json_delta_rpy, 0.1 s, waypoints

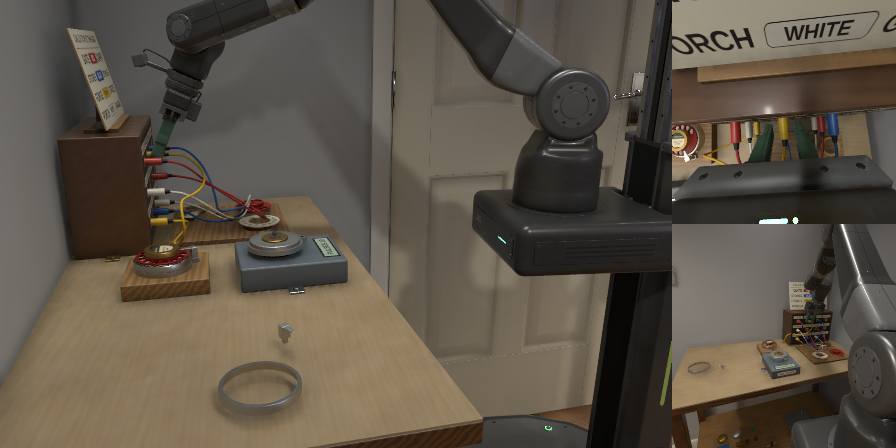R 783 -157 169, 42 7 -91, 16 -99 0, 30. Base. Camera 529 975 363, -7 -95 -30, -100 8 -1

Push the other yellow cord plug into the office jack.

{"arm": {"position": {"x": -10.9, "y": -2.0, "z": 17.6}, "rotation": {"roll": 0.1, "pitch": -0.1, "yaw": 0.4}}, "base": {"forward": 0.7, "left": 0.0, "turn_left": 0.0}}
